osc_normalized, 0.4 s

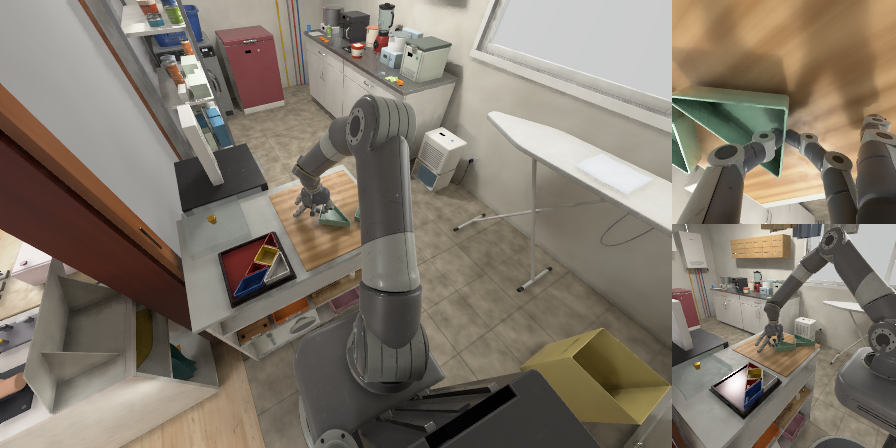R 663 -78 49, 16 -18 -97, 51 86 -7, 0, tips 0 -11 175, 30 109 169, 0 9 177, -30 113 166. Base. Camera 10 127 815, 57 -24 -79, -39 -92 0

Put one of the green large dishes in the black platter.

[-0.066, 0.243, 0.270, -0.016, 0.004, 0.255, 1.00, 0.000, 0.000, 0.000, 0.000, -0.009, 0.011, 0.000, 0.000, 0.000, 0.000, -0.063, 0.036, 0.000, 0.000, 0.000]
